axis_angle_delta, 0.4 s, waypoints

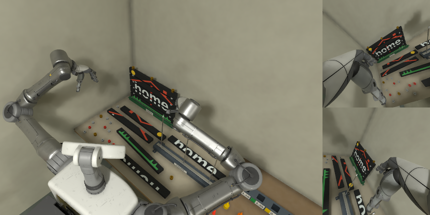R 599 -16 442, 14 19 -97, 83 51 22, 104, tips 9 -10 133, 25 112 135, 7 113 135, -11 113 131. L 462 492 475, 0 0 -100, -100 0 0, 104, tips 9 10 133, 25 -112 135, 6 -113 135, -11 -113 131. Base. Camera -178 -397 1270, 62 39 -68, 56 -83 4

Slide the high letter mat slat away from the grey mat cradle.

right position: -3.6 -2.2 -2.3; rotation: -0.11 0.92 -0.38 15.1; thumb: 0.0 0.0 0.0; index: 0.0 0.0 0.0; middle: 0.0 0.0 0.0; ring: 0.0 0.0 0.0
left position: 0.0 0.0 0.0; rotation: 0.78 -0.62 0.02 0.1
base: 0.0 0.0 0.0
